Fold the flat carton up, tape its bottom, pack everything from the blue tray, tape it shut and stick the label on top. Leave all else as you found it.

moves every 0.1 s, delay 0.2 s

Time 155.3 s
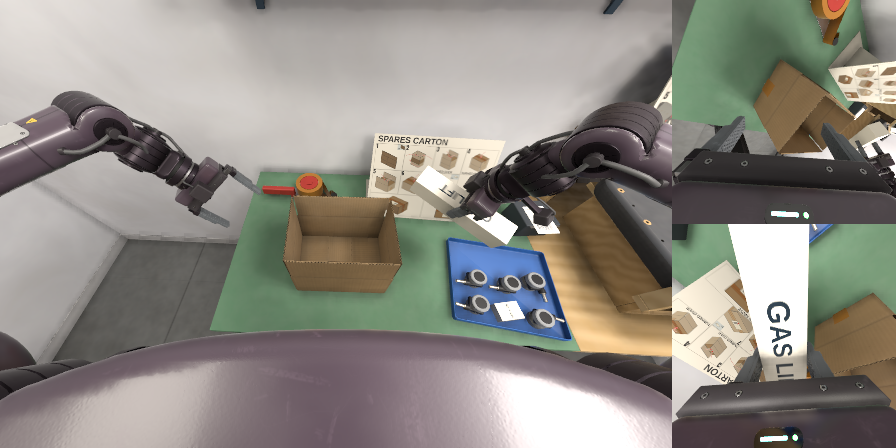C557 R573613336491592539439526425055e629546251 L442615334557582498573450548110e374546265 E500557

R436496501502485495500e467481555
R436496500502485495500e460482554
R436496500502486495500e455485551
R436496500502485495500e451487546
R436497500502485495500e446489541
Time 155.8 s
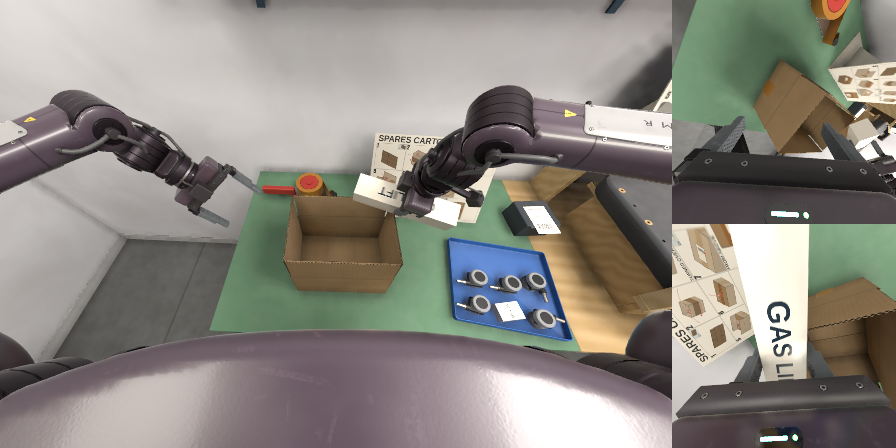C557 R537613337489592538469533411055e614535280 L442615333557582498573450548110e374544264 E500557

R439500500501486496500e444492534
R452515498496489497500
R469533496489492498500
R487550495484496500500
R499559495481500501500
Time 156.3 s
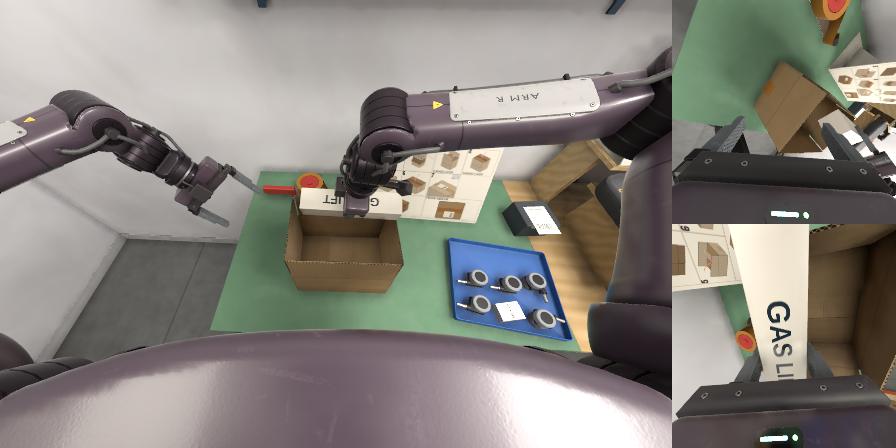C557 R506618337488594531495530405055e586531301 L442615333558582498572450548110e375544264 E500557

R504562494482501501500
R503561495486500501500
R502558496493500501500
R502553497
R503541498
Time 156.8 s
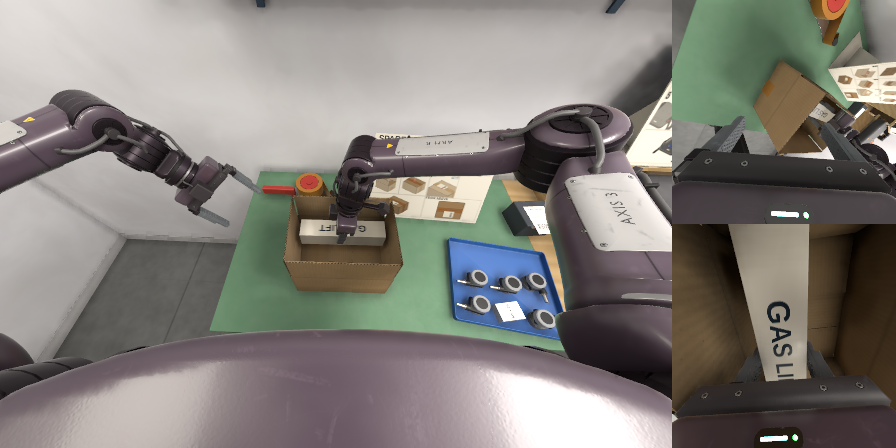C557 R503653335486599501497500400055e575550307 L442615333557582498573450548110e375544264 E500557

R504530499
R503522499
R502519498500500500512
R501510499
hold
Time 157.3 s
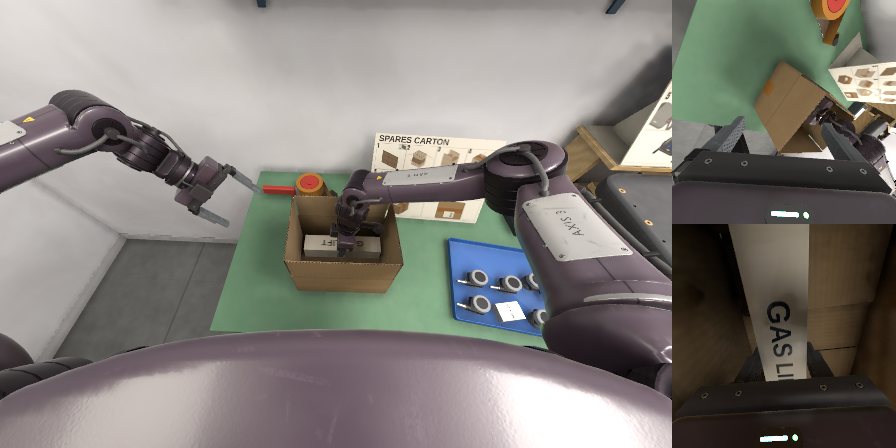C557 R503673335486599500497500400055e571563307 L442615333558582498572450548110e375544264 E500557

hold
hold
hold
hold
hold
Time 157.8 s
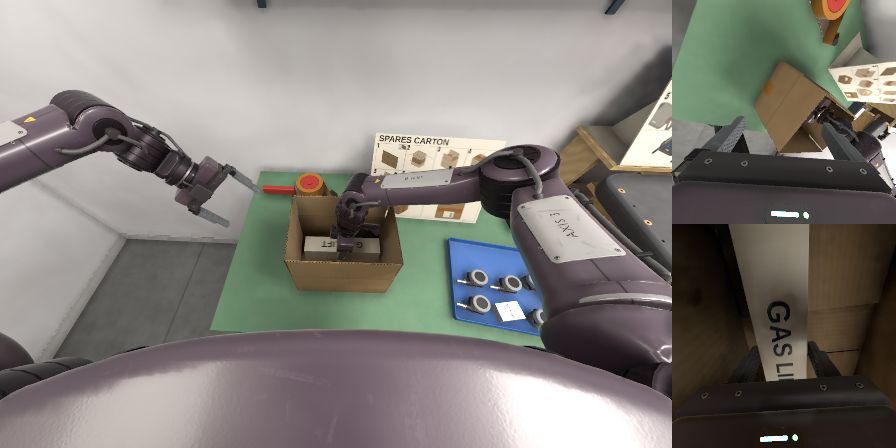C557 R503675335486599500497500400067e570565308 L442615333558582498572450548110e375544264 E500557

hold
hold
hold
R503499498
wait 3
R500486499
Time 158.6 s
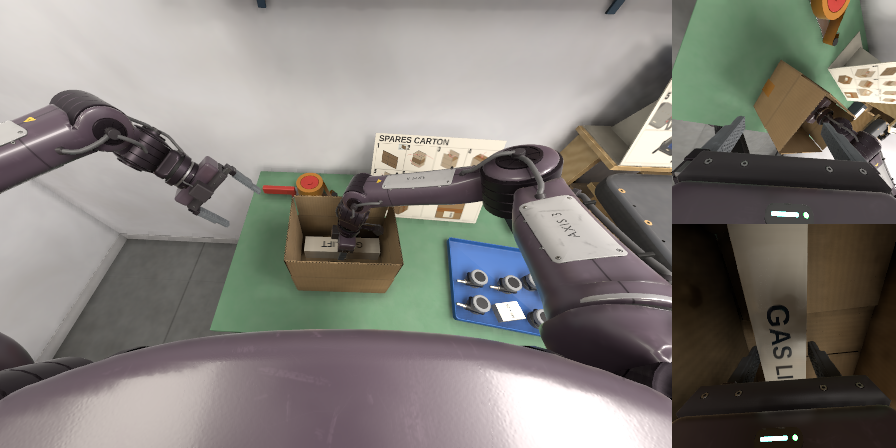C557 R504675335486599500497500400067e570565307 L442615333558582498572450548110e375544264 E500557

R500470499e503481503
R501454500500501500500
R501443499501501499500
R500437500505500499500
R501436502510500500500
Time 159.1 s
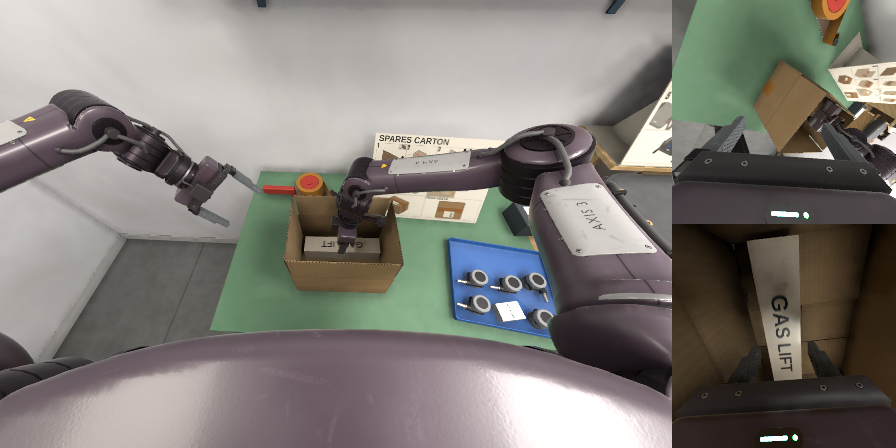C557 R504660335486599501496500400067e573557308 L442615333558582498572450548110e375544264 E500557

R502435504517501500500
R507437505523502499500
R526452503519508501500
R547469500511514504500
R560485499504518506500e552497469
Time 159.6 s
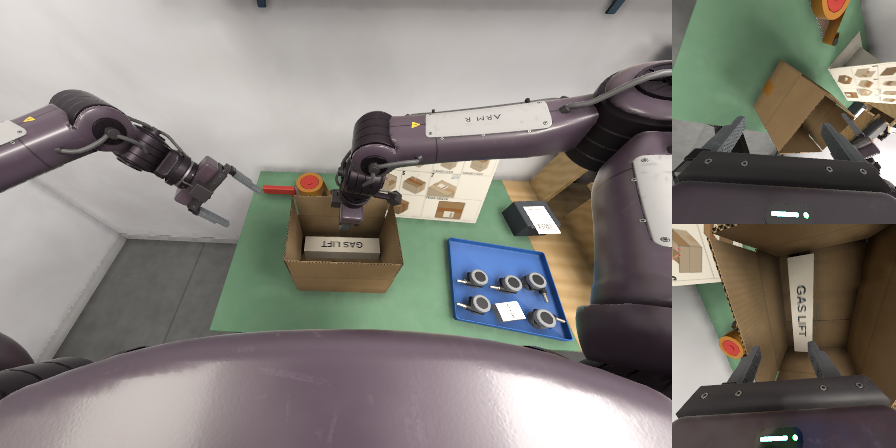C557 R506625337487595530493529405067e583537304 L442615333558582498572450548110e375544264 E500557

R565496498500520507500
R566500497498521507500
R565500496498521507500
R564501494498523507500
R562503491498525508500
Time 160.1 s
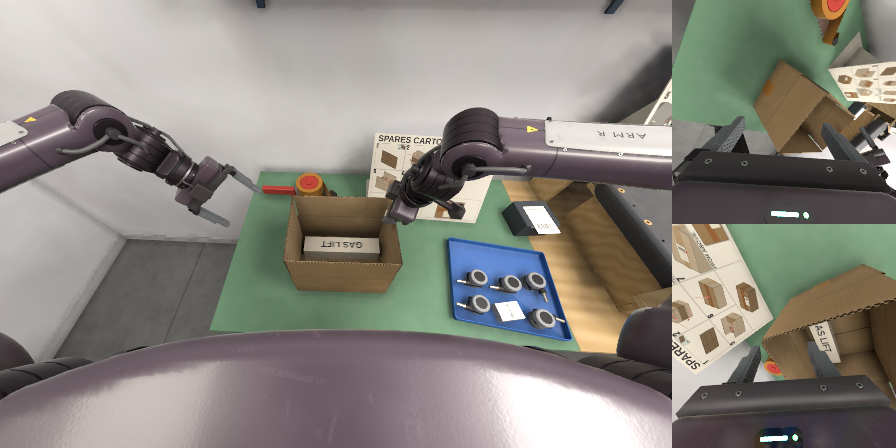C557 R540620337489592539456530416067e611537285 L442615333558582498573450548110e374544264 E500557

R555507485498529508500
R546509480498532508500
R534510479498534507500
R526511478498534507500
R522511477498533506500
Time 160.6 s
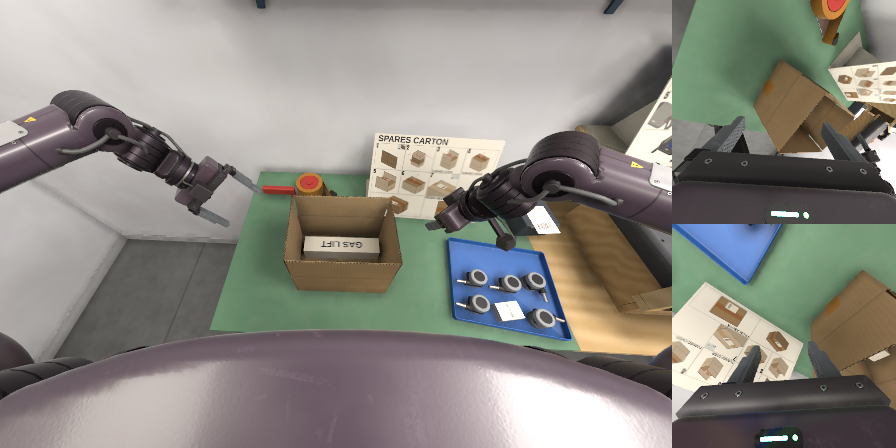C557 R569623330496592539414517451067e628546258 L442615334557582498572450548110e374544265 E500557

R522510478498534506500
R522510478498534507500
R521510478498534507500
R521511477498534507500
R521510477498533507500
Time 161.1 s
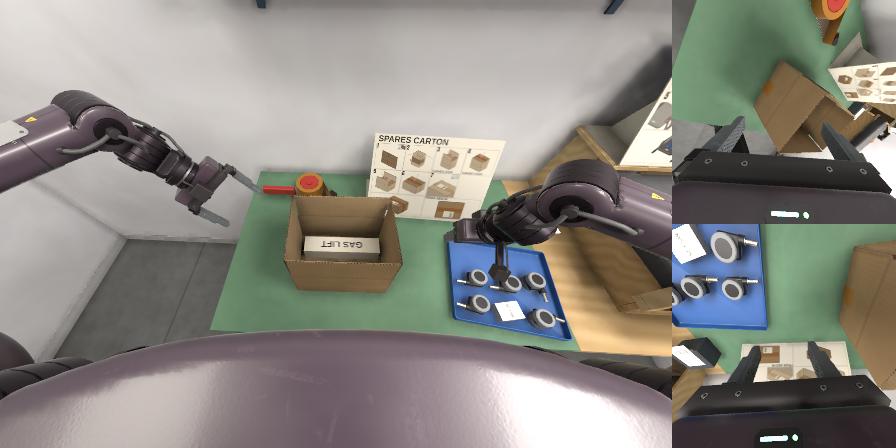C557 R582629318508594534401504514067e630550247 L442615334558582498572450548110e375544265 E500557

R521510477498533507500
R520511477498534507500
R521513476498534507500
R520514477498534507500e500505481
R519517477497533507500e498507485
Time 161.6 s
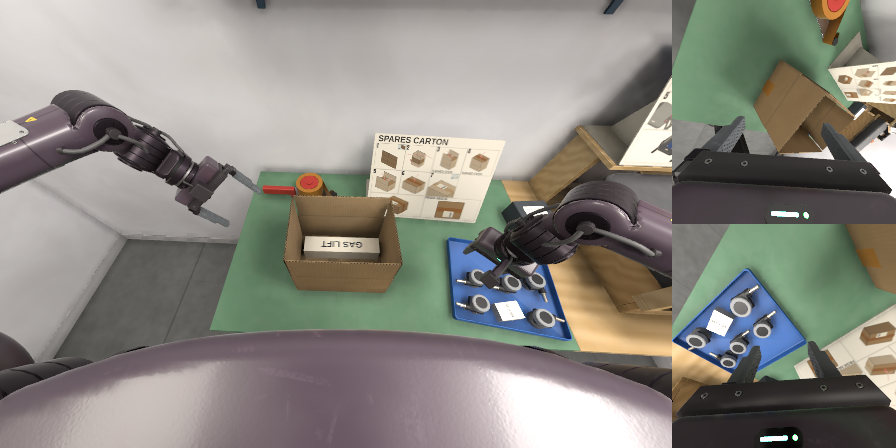C557 R594636306514596523430493572067e631552237 L442615334558582498572450548110e375544265 E500557

R518519479496533507500e500506488
R516521480496533508500e498503492
R514523482496533508500e501497495
R512524483496532508500
R509522486496529508500
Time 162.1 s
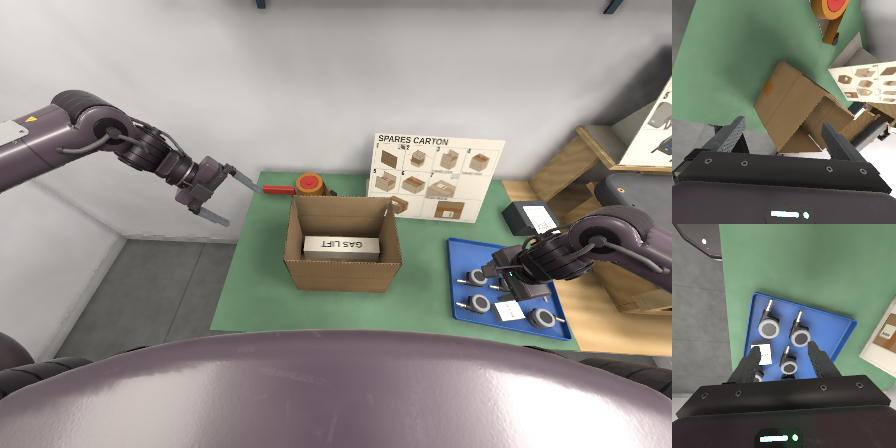C557 R604647294509599509489493599067e631554227 L442615334557582498573450548110e374544265 E500557

R506517490497523506500
R504512493498516504500
R502506496499508502500
hold
hold
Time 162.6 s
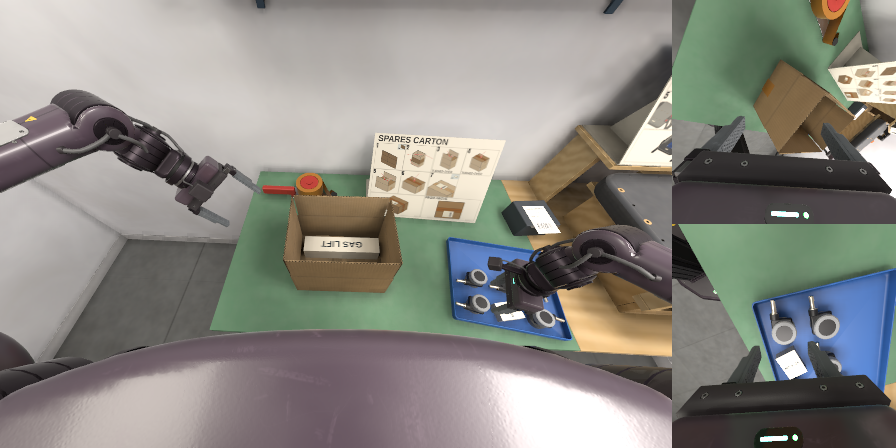C557 R608657289500600500533500594067e630553226 L442615334557582498573450548110e374544265 E500557

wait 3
R499500499
hold
R499499499
hold
hold
R501513500
R502527501
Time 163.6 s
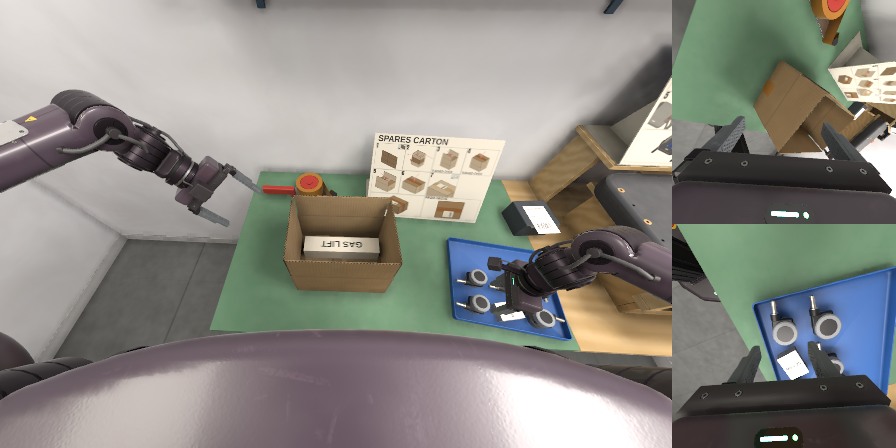C557 R608657288500600500534500594067e630553227 L442615334557582498573450548110e374544265 E500557

R501530502
R500528501
R500525499
R500521498
R500512499
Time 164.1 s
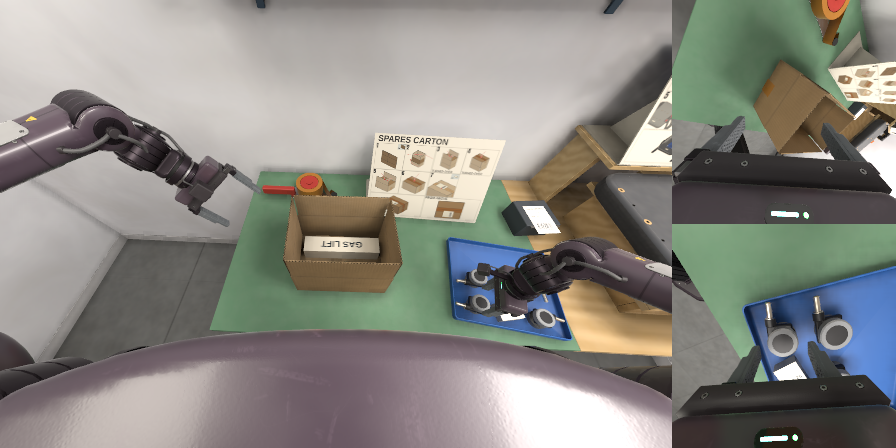C557 R608669289500600500534500594067e631553236 L442615334557582498573450548110e374544265 E500557

hold
hold
R499499499500500500460
R499499499500500500460
R500499499500500499460
hold
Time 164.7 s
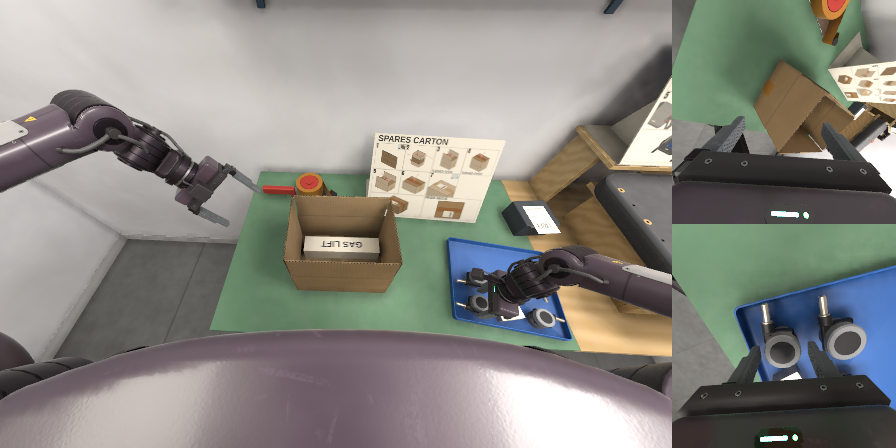C557 R608676289500600500534500594067e631554240 L442615334557582498573450548110e374544265 E500557

R500499499500500500460
R500499499500500500460
R500499499500500500490
R499499499500500500490
R499499499500500500490
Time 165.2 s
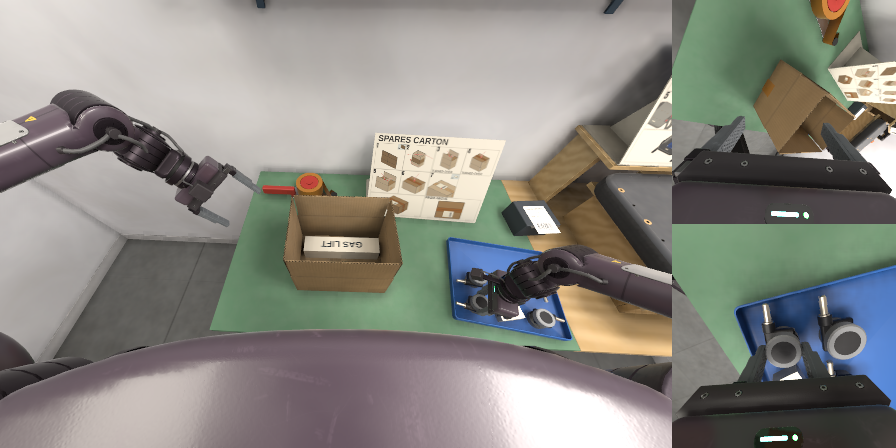C557 R608675289500600500534500594049e631554240 L442615334557582498573450548110e374544265 E500557

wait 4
R500486500
R499471500501499500500
R496459502502494500500
R492452505503488499500
R486446510505480498500
R480443514506473498500
